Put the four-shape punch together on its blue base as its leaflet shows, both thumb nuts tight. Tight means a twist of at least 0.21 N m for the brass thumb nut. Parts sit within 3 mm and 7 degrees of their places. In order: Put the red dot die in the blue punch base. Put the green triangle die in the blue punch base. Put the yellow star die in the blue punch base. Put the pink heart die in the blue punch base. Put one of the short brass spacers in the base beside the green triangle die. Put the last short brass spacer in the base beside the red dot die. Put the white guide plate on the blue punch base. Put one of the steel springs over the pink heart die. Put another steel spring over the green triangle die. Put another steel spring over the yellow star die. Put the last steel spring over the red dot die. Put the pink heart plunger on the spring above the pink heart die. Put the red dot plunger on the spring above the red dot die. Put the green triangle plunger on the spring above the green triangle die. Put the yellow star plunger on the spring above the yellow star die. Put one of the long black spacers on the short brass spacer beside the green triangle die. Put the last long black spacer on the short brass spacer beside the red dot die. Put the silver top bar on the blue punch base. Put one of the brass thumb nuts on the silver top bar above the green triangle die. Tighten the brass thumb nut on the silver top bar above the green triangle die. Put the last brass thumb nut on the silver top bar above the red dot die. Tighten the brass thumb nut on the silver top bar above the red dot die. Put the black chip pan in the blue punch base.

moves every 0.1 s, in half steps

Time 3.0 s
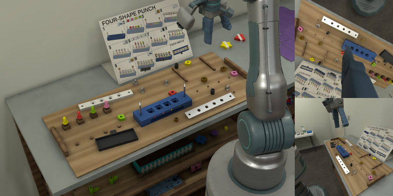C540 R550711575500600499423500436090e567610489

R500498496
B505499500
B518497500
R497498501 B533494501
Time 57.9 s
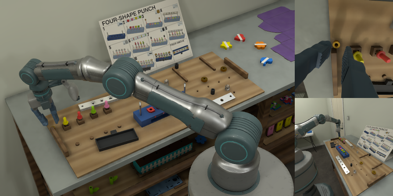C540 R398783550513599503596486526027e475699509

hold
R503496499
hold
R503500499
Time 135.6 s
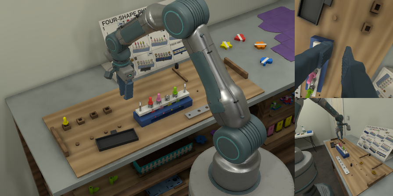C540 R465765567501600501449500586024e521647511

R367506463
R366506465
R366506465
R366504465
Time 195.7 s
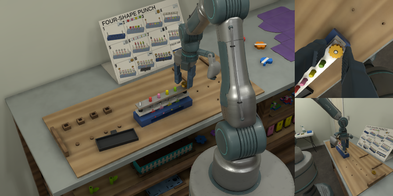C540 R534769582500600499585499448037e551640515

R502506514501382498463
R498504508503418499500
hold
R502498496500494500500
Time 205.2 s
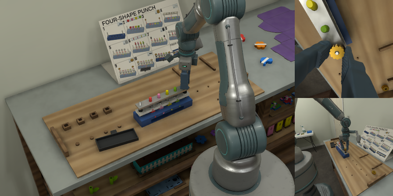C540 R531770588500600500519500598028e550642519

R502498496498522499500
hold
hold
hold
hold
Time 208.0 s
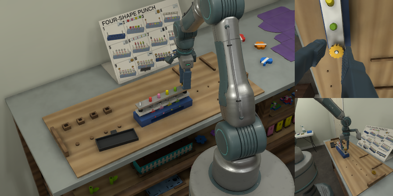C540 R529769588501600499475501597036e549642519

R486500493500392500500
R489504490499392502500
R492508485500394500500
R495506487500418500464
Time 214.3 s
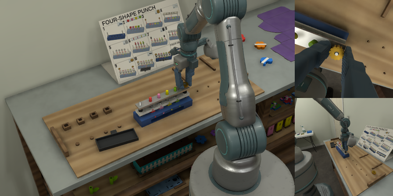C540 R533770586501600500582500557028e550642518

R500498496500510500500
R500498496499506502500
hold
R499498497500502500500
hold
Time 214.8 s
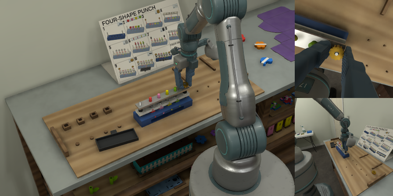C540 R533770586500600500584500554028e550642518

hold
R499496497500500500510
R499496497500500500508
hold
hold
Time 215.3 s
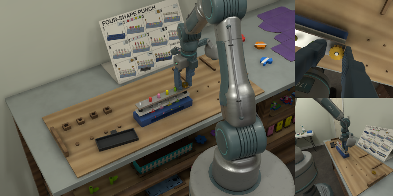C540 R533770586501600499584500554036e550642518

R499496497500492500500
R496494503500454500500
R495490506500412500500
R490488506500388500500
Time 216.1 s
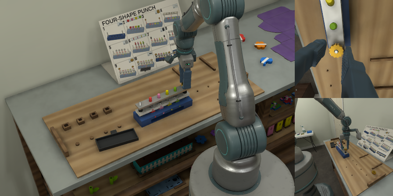C540 R529768588501600499474501596036e549642519

R485504490499386502500
R488508488500386500500
R492506485500392500464
R497502488500432500500
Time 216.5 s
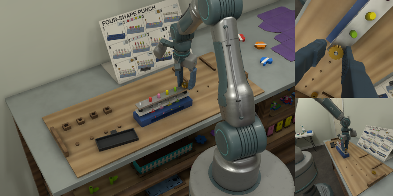C540 R527770586501600499417501556036e548642519

R500498496499474502500
hold
hold
hold
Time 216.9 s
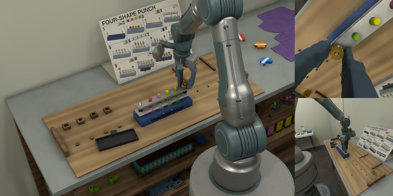C540 R527770586500600499411501545028e548642519

R500498500503514499500
R500498500503528499500
R500498500500534500500
R502498501500532500500
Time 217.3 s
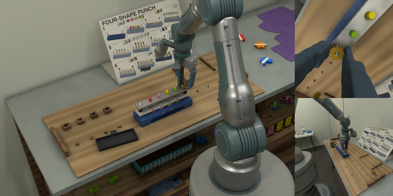C540 R527770586500600499421501561028e548642519

R502498501500532500500
R502498501500532500500
R500498496500494500500
hold
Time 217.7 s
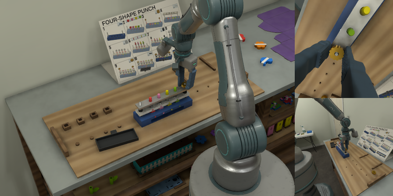C540 R527770587500600499427501568028e548642519

hold
hold
hold
R501496498500512500500
R502496501500524500500
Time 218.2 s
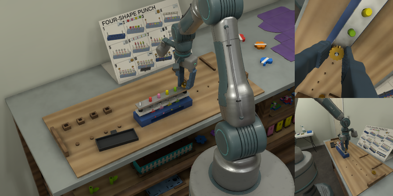C540 R527770586500600499425500566028e548642519

R502496501500522500500
hold
hold
hold
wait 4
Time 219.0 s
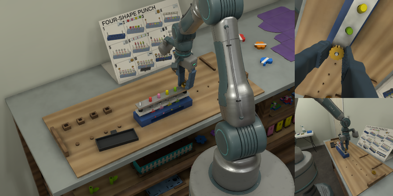C540 R528770587500600499432500573028e548642519

R501494498501508498500
R501494498501516498500
hold
R501496498498506499500
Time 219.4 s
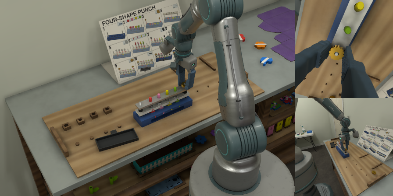C540 R528770587500600500437500577028e548642519

hold
hold
R501496498500508500500
R501496498500514500500
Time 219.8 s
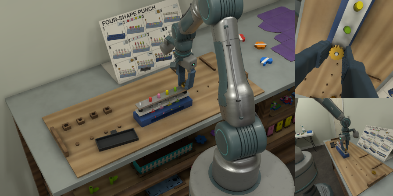C540 R528770587500600499439501579028e548642519

R501496498500512500500
hold
hold
R501496498501510498500
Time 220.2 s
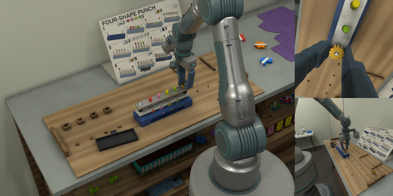C540 R528770587500600499443501582028e548642519

R501496498501516498500
R501496498500512500500
hold
hold
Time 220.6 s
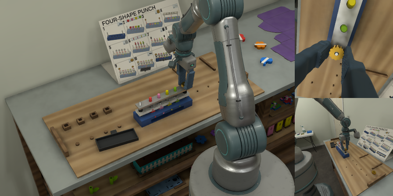C540 R528770587500600499449501586028e548642519

R499496497500500500510
R499496497500500500508
hold
hold
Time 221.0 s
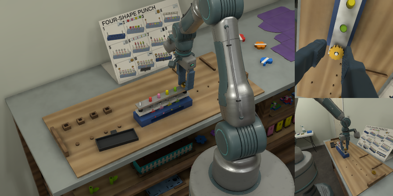C540 R528770587500600499449500586036e548642519

R500498496501496498500
R497494496501472498500
R494492495500444500500
R493496492500430500500
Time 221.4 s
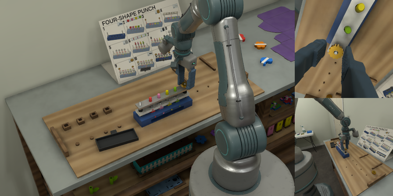C540 R527769587500600500428501569036e548642519

R496502489498434499464
R498502490500458500500
R500500496500484500500
hold
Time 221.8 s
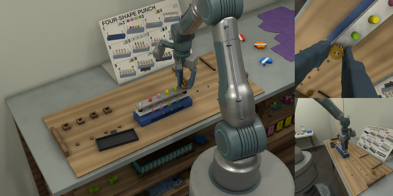C540 R527770586501600500413501549028e548642518

hold
hold
R500498500500514500500
R502498501500528500500
R502498501500534500500
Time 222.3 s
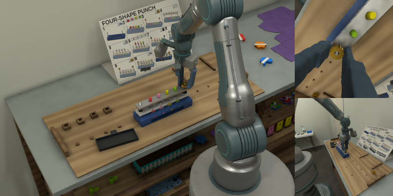C540 R527770586500600499420501559028e548642519

R502498501500534500500
R502498501500534500500
R502498501500534500500
R499498497500496500500
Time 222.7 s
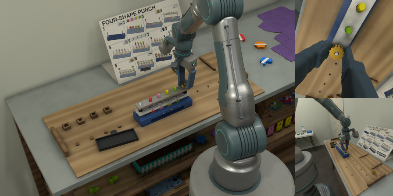C540 R528770587500600499434501575028e548642519

hold
hold
hold
hold
R501498498500514500500
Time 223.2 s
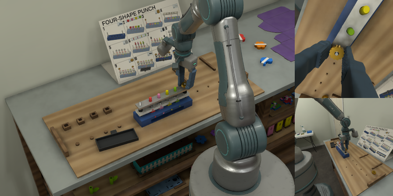C540 R528770587500600499428501569028e548642519

R502498501501524498500
R502498501501520498500
R501498498
hold
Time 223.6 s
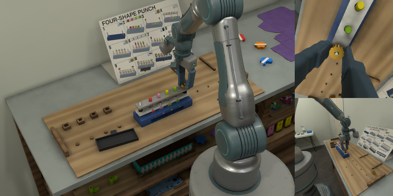C540 R528770587501600499436501577028e548643519

R499498497500502500500
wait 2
R501498498500510500500
R501498498500516500500
R501498498500512500500
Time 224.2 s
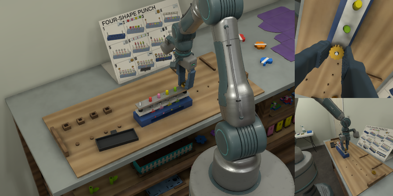C540 R528770587500600499441501580029e548643519

hold
hold
hold
R501498498500510500500
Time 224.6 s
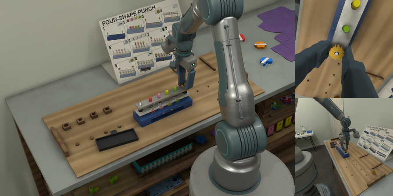C540 R528770587500600499442501582028e548643519

R501498498500516500500
hold
R499498497501504498500
hold
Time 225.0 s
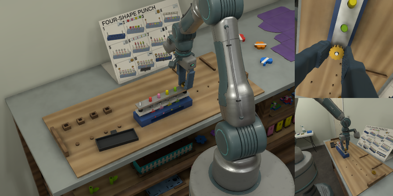C540 R528770587501600499448501585028e548643519

hold
R499498497500500500510
R499498497500500500508
hold
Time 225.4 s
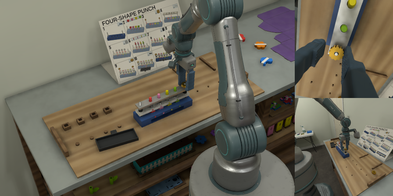C540 R528770587501600500448501585038e548643519

hold
R501496498500496500500
R497492496500472500500
R494492495500444500500
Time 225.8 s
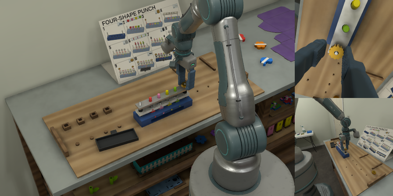C540 R528770587501600499441501581036e548642519

R493496492500430500500
R496502489500434500464
R498502490500458500500
hold
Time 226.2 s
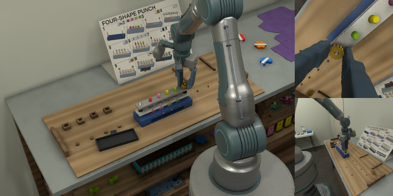C540 R527770586501600500412501548029e548642519

R499498497
hold
R499498497500500500500
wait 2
R500498500500514500500
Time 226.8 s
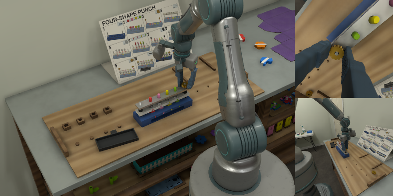C540 R527770586501600500412501548028e548642519

R502498501500528500500
R502498501500534500500
R502498501500534500500
R502498501500534500500
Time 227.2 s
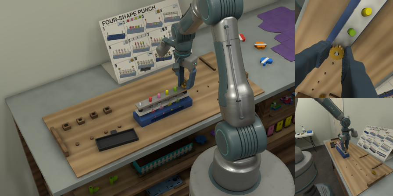C540 R528770587500600499426501568028e548642519

R504498502500532500500
R500498496500490500500
hold
hold
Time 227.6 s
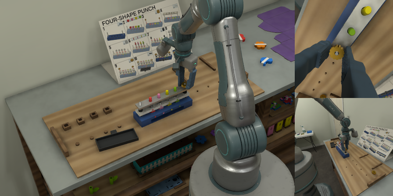C540 R528770587500600499425501567028e548642519

hold
R499498497500500500500
R499498497500506500500
R501498498500518500500
R501498498500524500500
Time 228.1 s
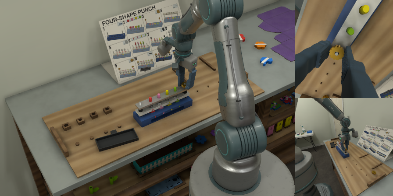C540 R528770587500600499429500570028e548642519

hold
R501498498501506498500
hold
hold
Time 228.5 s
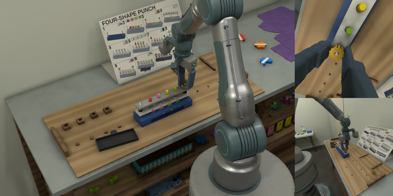C540 R528770587500600500433501575028e548642519

hold
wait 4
R503500499500514500500
R504500500500528500500
R504498500500536500500
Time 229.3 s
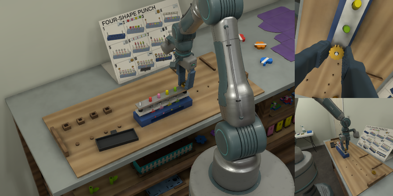C540 R528770587500600499440501580029e548642519

R503498499500536500500
R503498499500530500500
R503498499500526500500
R503498499500520500500
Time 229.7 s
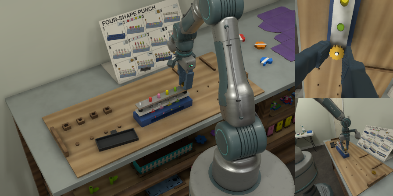C540 R529770588500600499462501592028e549643520

R501498498500516500500
R501498498500514500500
R501498498500512500500
R501498498500508500500
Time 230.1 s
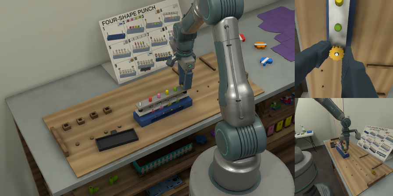C540 R529770588500600499469501595028e549643520

R501498498500500500500
hold
hold
R501498498500498500500
hold
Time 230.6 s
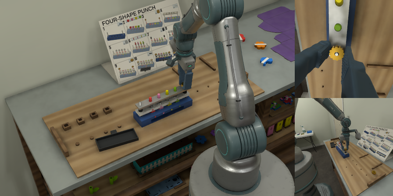C540 R529770588500600499469501595028e549643520

R501498498500500500510
hold
hold
hold
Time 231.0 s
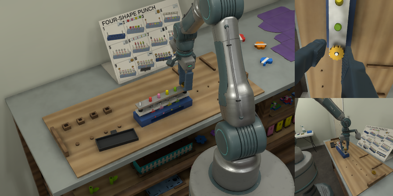C540 R529770588500600499469501595038e549643520

hold
R499496497
R498492499
R501476503
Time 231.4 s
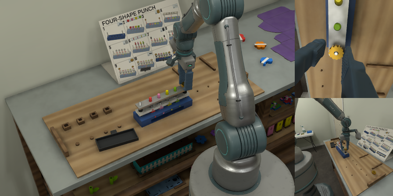C540 R529770588500600499469501595038e549643520

R509458509500500500504
R535464534
R562484565
R579506586500502500500
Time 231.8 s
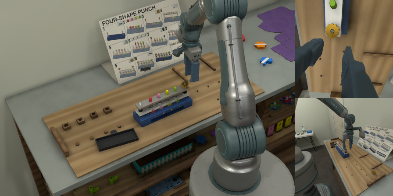C540 R538764598499600499469501595042e552643521

R584518593
R585524591503502499500
R585524591
R585524591503502499500
